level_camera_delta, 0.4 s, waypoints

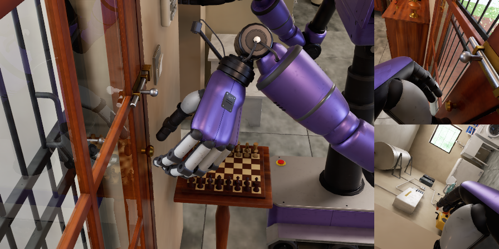R 11 539 1821, -52 -16 -84, -86 4 52, 168, tips 26 -18 216, 37 182 218, 7 183 219, -22 184 213, -49 181 180. L -65 671 910, -68 72 16, -4 -25 97, 59, tips 26 -35 218, 36 -121 219, 7 -120 219, -21 -120 213, -48 -124 191. Camera 1701, -1 55 84, 100 1 0

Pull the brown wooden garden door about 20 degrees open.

R500500500500500500500 L474505505501501499470t500482500i500514500m500514500r500514500l500514500
